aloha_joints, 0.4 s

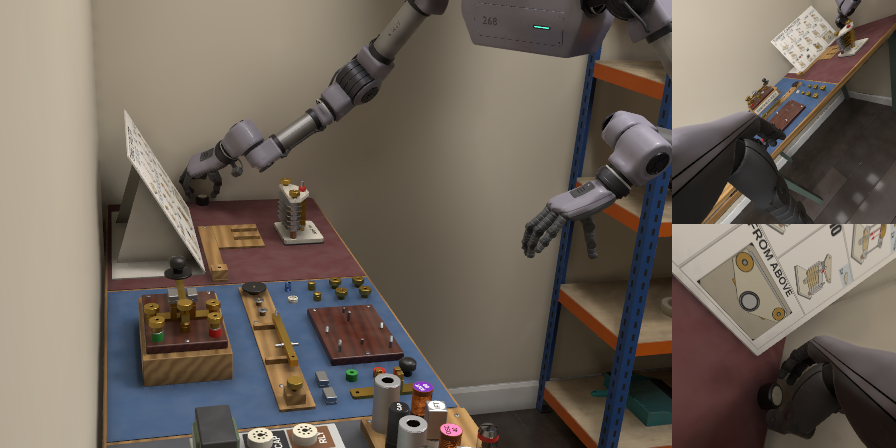R joints -1 36 49 -16 -40 54, 314 -733 33, -30 -34 -89, 68 -73 5, 43, tips 15 18 124, 23 75 126, 5 76 125, -11 40 66, -27 38 59. L joints -17 37 127 55 -68 -30, 369 289 189, 3 -4 -100, -64 77 -5, 96, tips 15 12 123, 26 -105 124, 5 -106 125, -16 -106 122, -40 -102 103. Torso joints 564. Base. Camera 1701 851 721, -73 -59 -34, -64 76 5
[-0.293, 0.642, 2.211, 0.968, -1.185, -0.528, 1.00, 0.015, 0.012, 0.123, 0.026, -0.105, 0.124, 0.005, -0.106, 0.125, -0.016, -0.106, 0.122, -0.040, -0.102, 0.103, -0.011, 0.630, 0.856, -0.279, -0.694, 0.940, 0.44, 0.015, 0.018, 0.124, 0.023, 0.075, 0.126, 0.005, 0.076, 0.125, -0.011, 0.040, 0.066, -0.027, 0.038, 0.059, 0.564, 0.000, 0.000, 0.000]

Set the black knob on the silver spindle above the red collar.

[-0.294, 0.644, 2.211, 0.970, -1.183, -0.528, 1.00, 0.015, 0.012, 0.123, 0.026, -0.105, 0.124, 0.005, -0.106, 0.125, -0.016, -0.106, 0.122, -0.040, -0.102, 0.103, 0.041, 0.600, 0.740, -0.354, -0.622, 0.980, 0.45, 0.015, 0.018, 0.124, 0.023, 0.075, 0.126, 0.005, 0.075, 0.125, -0.011, 0.040, 0.066, -0.027, 0.038, 0.059, 0.564, 0.000, 0.000, 0.000]
